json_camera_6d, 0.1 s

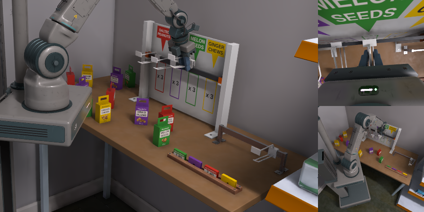R 110 -162 1729, 19 79 58, 68 32 -66, 16. Base. Camera 707, 8 -93 -36
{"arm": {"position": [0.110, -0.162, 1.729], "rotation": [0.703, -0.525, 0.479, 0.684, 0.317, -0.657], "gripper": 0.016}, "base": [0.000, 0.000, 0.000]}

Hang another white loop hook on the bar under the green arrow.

{"arm": {"position": [0.111, -0.162, 1.730], "rotation": [0.703, -0.525, 0.479, 0.684, 0.317, -0.657], "gripper": 0.000}, "base": [0.000, 0.000, 0.000]}
